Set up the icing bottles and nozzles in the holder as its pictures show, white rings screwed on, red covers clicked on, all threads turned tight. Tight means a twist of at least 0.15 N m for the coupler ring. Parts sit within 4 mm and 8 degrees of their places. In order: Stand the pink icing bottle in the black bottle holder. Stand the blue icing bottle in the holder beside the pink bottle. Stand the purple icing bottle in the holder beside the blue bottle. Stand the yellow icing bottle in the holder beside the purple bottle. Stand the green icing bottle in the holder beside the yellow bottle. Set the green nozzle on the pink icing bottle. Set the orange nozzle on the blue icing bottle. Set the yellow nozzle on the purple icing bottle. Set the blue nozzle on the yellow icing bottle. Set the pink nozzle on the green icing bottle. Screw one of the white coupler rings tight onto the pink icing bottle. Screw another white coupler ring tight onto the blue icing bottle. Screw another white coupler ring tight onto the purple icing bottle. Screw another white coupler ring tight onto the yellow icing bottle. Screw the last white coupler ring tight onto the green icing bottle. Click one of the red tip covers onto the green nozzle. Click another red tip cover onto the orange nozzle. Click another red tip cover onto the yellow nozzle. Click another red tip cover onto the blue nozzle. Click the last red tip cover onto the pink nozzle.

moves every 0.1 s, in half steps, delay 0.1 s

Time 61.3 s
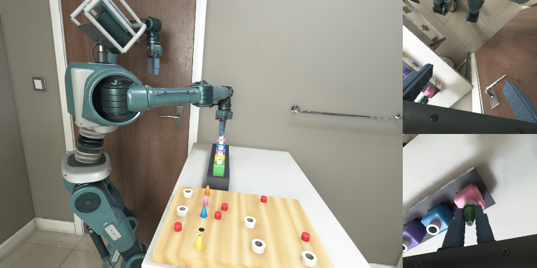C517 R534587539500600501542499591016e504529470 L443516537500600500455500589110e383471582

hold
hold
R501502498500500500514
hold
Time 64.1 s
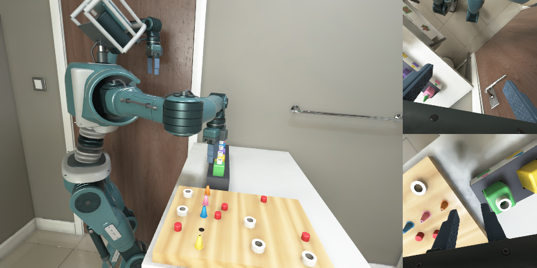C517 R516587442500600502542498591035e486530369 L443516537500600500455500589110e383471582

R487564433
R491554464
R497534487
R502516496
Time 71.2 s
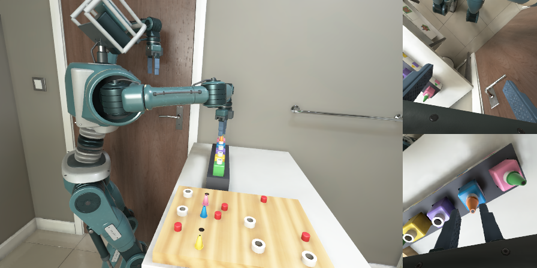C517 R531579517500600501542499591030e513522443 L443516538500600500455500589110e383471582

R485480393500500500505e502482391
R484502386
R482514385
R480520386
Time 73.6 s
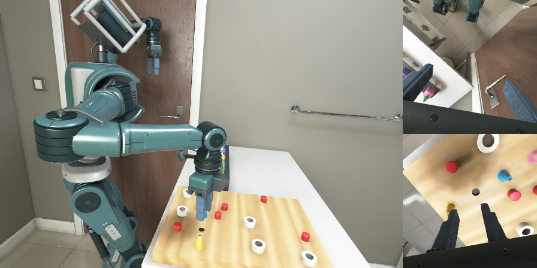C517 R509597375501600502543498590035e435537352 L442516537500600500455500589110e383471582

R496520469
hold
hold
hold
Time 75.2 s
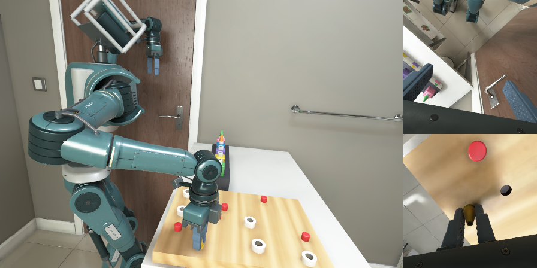C517 R508610369501600502542498591017e436538352 L443516537500600500455500589110e383471582

hold
hold
R500500500500500500493
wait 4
R500490500
R500478504
R503466520
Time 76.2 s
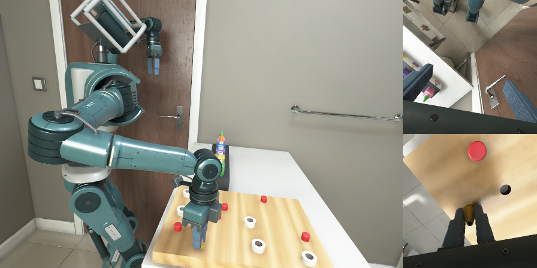C517 R508608369501600502542498591016e435538352 L443516537500600500455500589110e383471582

R507458539
R515456568e525504499
R518460592
R520466605
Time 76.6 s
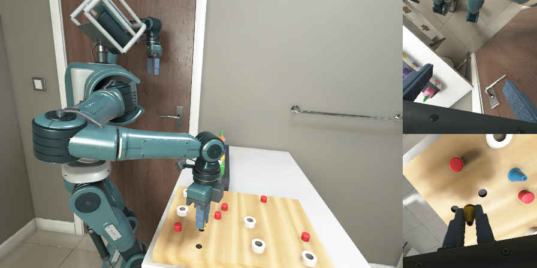C517 R510599383501600501542498591016e441537352 L442516537500600500455500589110e383471582

R520472609
R519476611
R520476609
R520476609501500498500
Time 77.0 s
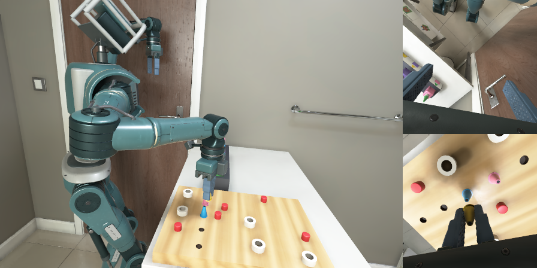C517 R514593406500600501542499591016e458534355 L443516537500600500455500589110e383471582

R520476609
R520476609
R520476609
R521476608
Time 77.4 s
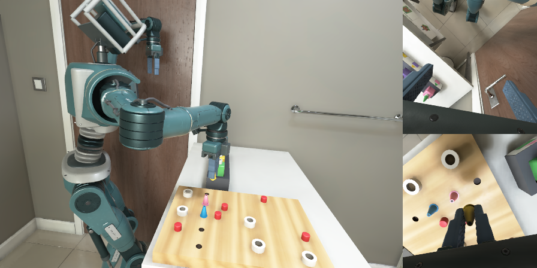C517 R517589426500600501542499591016e473532361 L443516537500600500455500589110e383471582

R520476609e590474571
R519476608e584470577
R519474608e578470585
R519476608e568472587
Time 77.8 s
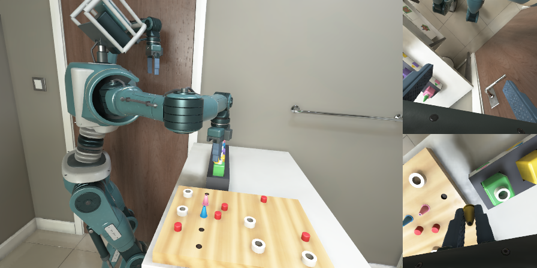C517 R521583449500600501542499591016e493526376 L443516537500600500455500589110e383471582

R520476609
R520476609
R519476608
R519484608
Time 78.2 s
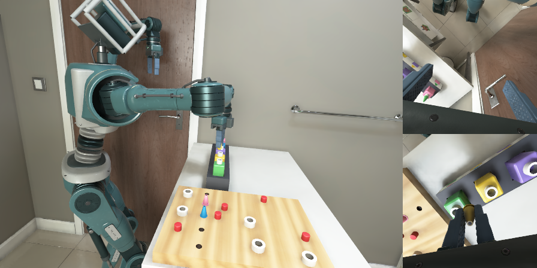C517 R525578475500600500542500591016e509520401 L443516537500600500455500589110e383472582

R519492608
R518512601
R516530587
R510540555
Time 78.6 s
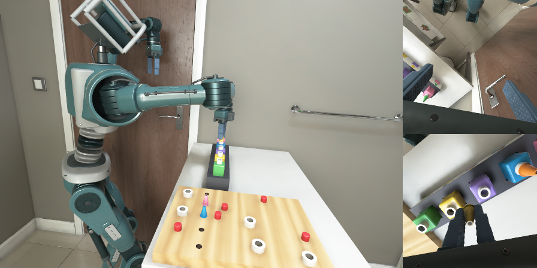C517 R528578494499600500542500591016e513520418 L443516538500600500455500589110e383472582

R506538523
R502524505
hold
hold
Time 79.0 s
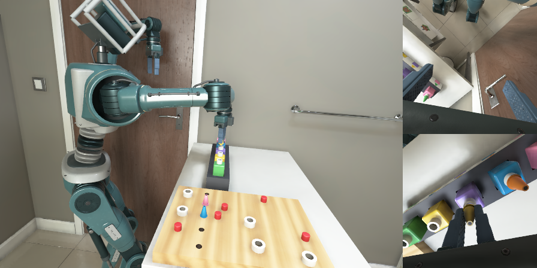C517 R529584499500600501542499591016e514523425 L443516537500600500455500589110e383472582

hold
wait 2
R499500497
hold
R501500498
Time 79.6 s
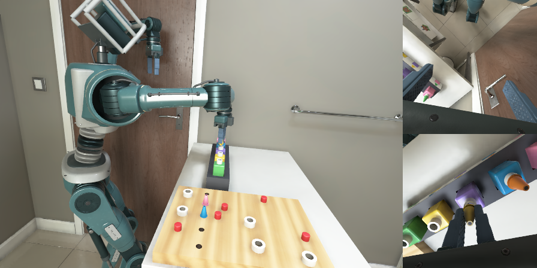C517 R529584499500600501542499591016e514523425 L443516537500600500455500589110e383472582

hold
hold
R502508501
R502514501
R499518502501500503500
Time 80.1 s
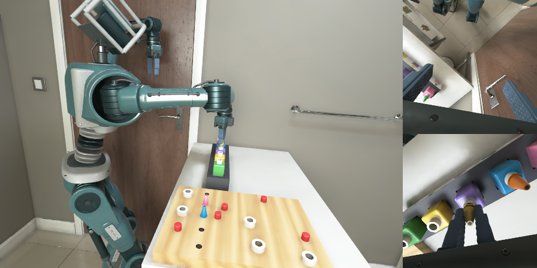C517 R530586499500600501542499591016e514524425 L443516537500600500455500589110e383472582

R499516502e501504503
R500510500e500498500
R500504500
hold
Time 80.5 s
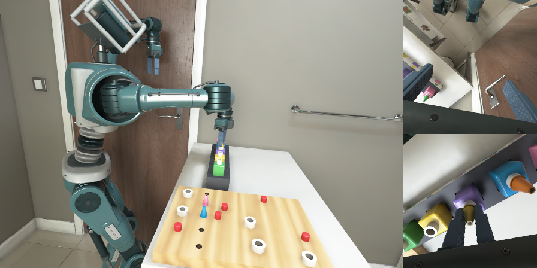C517 R530588499499600501542499591016e515524425 L442516537500600500455500589110e383471582

hold
R500502500500500500514
hold
hold
hold
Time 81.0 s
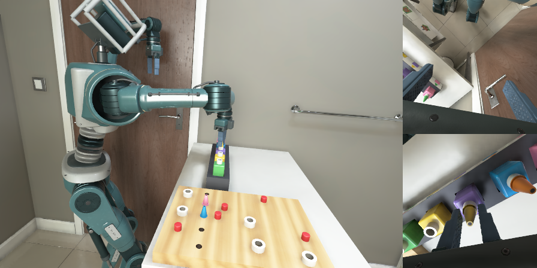C517 R530588499499600501542499591030e515524425 L443516537500600500455500589110e383471582

R500490500
R500474500
R500450491
R497428476
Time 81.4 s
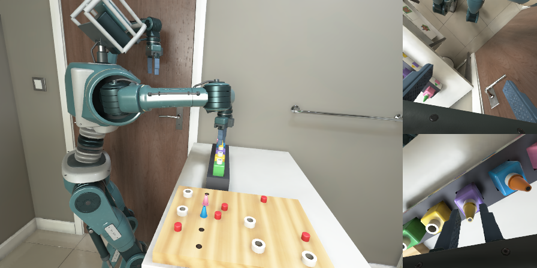C517 R530583499499600501542499591030e514522424 L443516538500600500455500589110e383471582

R491432448
R482458417
R480490395500500500505
R479512388
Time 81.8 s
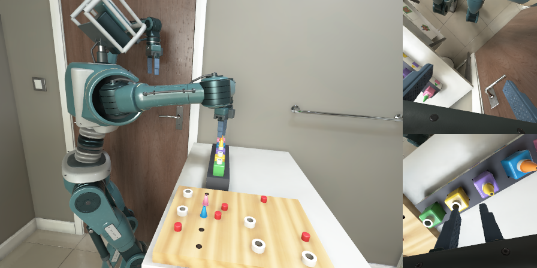C517 R527573483500600502542499591035e511519408 L443516537500600500455500589110e383471582

R479524388
R478530390e453514399
R478532390e445520402
R478532390e437528405
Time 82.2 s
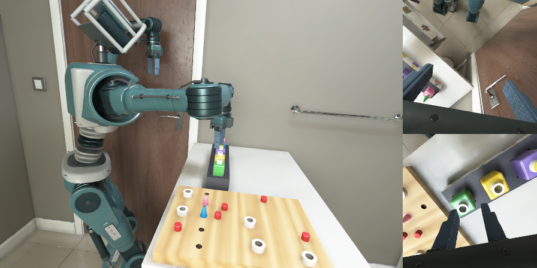C517 R523578462500600502542498591035e504521391 L443516537500600500455500589110e383471582

R478532390498500499500e428528409
R478534390e421526417
R478532390
R476532389
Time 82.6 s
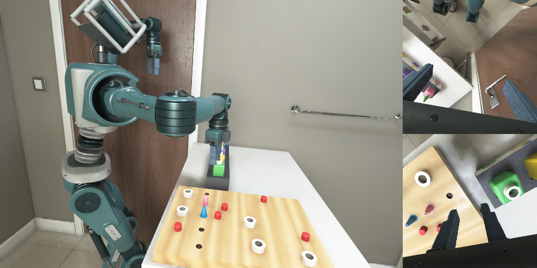C517 R518586436500600502542498591035e484529368 L443516537500600500455500589110e383471582

R478532390
R478532390
R479534392
R479538397e407518470
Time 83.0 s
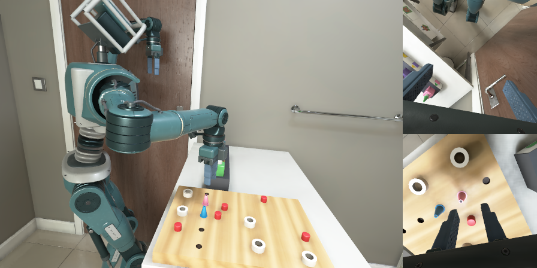C517 R513593413501600502542498591035e463533356 L443516537500600500455500589110e383471582

R481538414e426518482
R489532443
R495522470
hold
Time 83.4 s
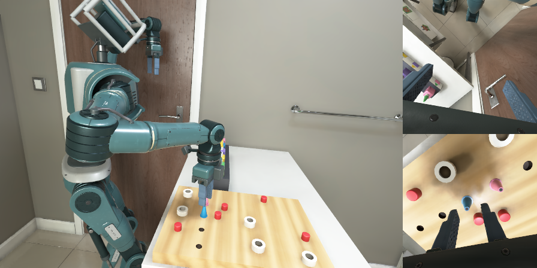C517 R511600400501600502542498591035e452536353 L442516537500600500455500589110e383471582

R499502497
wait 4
R501500503
hold
hold
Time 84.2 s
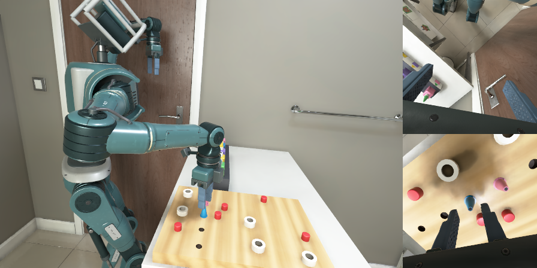C517 R511600400501600502542498591035e451536353 L443516537500600500455500589110e383471582

hold
R497522501499500502500
R497542501
R500546500
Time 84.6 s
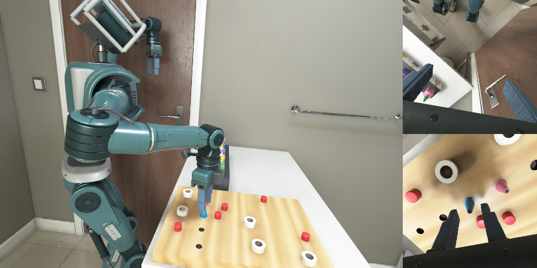C517 R510603400500600501542499591035e452535353 L442516537500600500455500589110e383471582

R500538500
R500522500
R500508500
hold
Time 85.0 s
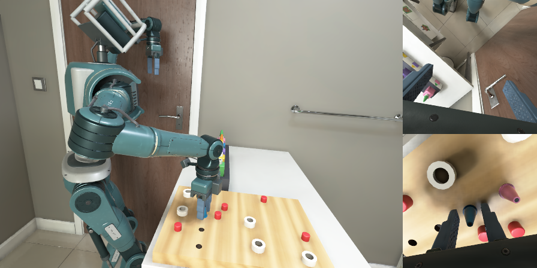C517 R510610400500600501542499591035e454534354 L443516537500600500455500589110e383471582

R500500500500500500475
hold
hold
hold
hold
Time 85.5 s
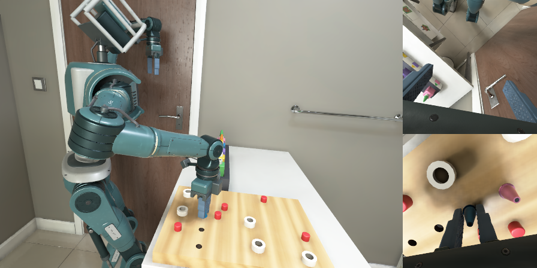C517 R510610400500600501542499591017e454534354 L443516537500600500455500589110e383471582

hold
hold
R500500500500500500493
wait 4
R500490500
R500476500
R501456507
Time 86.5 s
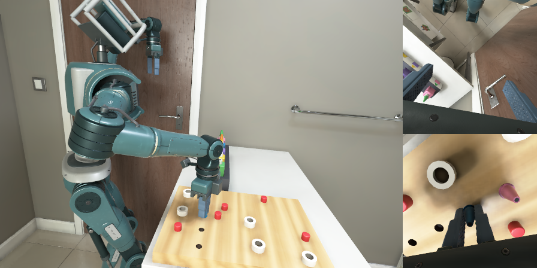C517 R510608400500600501542499591016e453534354 L443516537500600500455500589110e383471582

R504442518e502508501
R509432543
R515430566
R520442589
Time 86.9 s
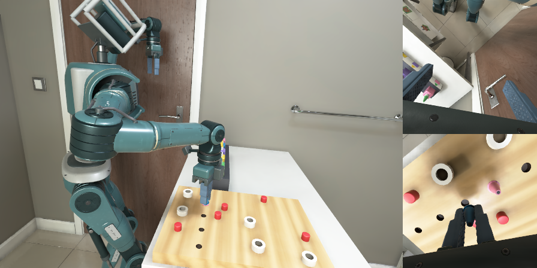C517 R512596406500600501542499591016e458535355 L442516537500600500455500589110e383471582

R523456600
R525468605
R526476608
R523480608
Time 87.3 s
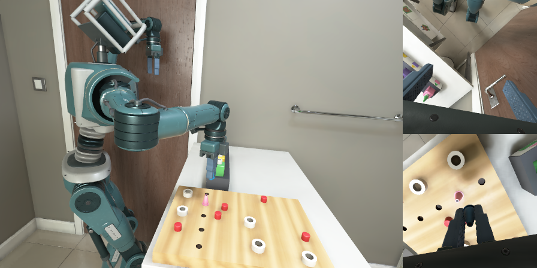C517 R516587427499600501542500591016e480530364 L443516537500600500455500589110e383471582

R523480608
R523480608
R523482608e576474584
R525484609e567468588
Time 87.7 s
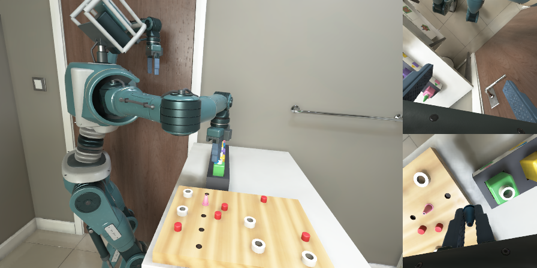C517 R521583450499600500542500591016e498525381 L443516537500600500455500589110e383471582

R525486609501500498500e560474594
R522496606
R520508596
R515520568
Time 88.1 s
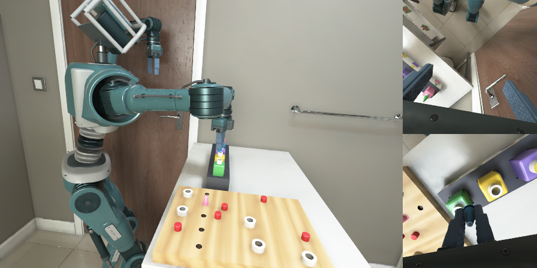C517 R525581470499600500542500591016e507522397 L443516537500600500455500589110e383471582

R509524536
R503518511
hold
hold
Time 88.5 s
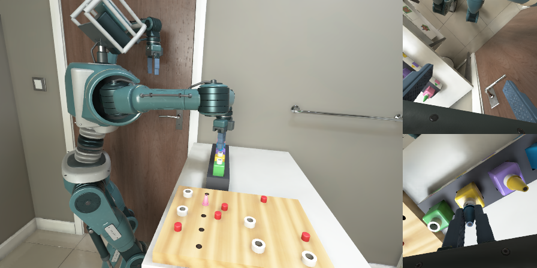C517 R527585480500600501542499591016e511523406 L443516537500600500455500589110e383471582

hold
hold
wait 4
R501508498
R501514498
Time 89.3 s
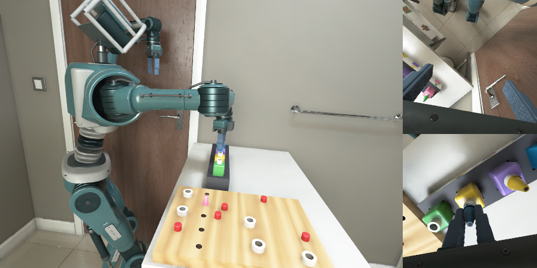C517 R527585479500600501542499591016e511523406 L443516537500600500455500589110e383471582

R500518500
R500516500
R500512500
hold
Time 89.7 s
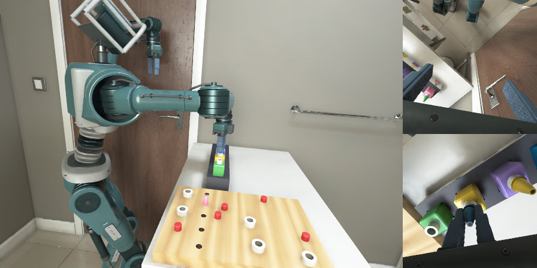C517 R527588479500600501542499591016e511524406 L443516537500600500455500589110e383471582

R500502500
hold
R500502500500500500514
hold
hold
